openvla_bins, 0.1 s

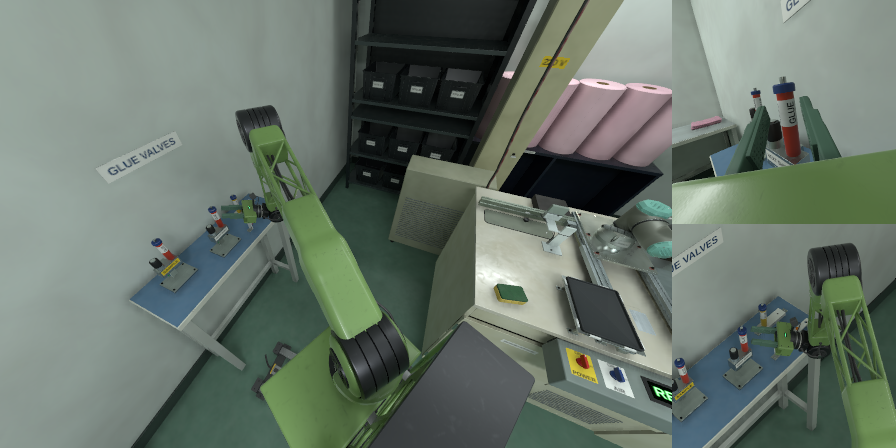R -504 -53 987, -87 5 -50, -37 -73 57, 40. Base. Camera 877, 0 -69 -73

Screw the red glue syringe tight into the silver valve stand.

129 124 123 157 123 127 112 128 128 128
